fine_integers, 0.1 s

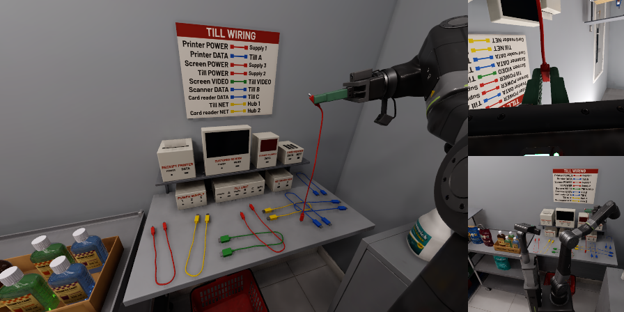R 308 357 1394, -66 71 -25, -73 -68 0, 11. Base. Head 60 24. Camera -123 81 1426, 46 79 -41, 86 -51 0
30820,35710,139433,-19776,8626,15346,1072,0,0,0,10408,4190

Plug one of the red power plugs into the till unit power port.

30844,35714,139431,-19774,8627,15349,0,0,4,3,10385,4203
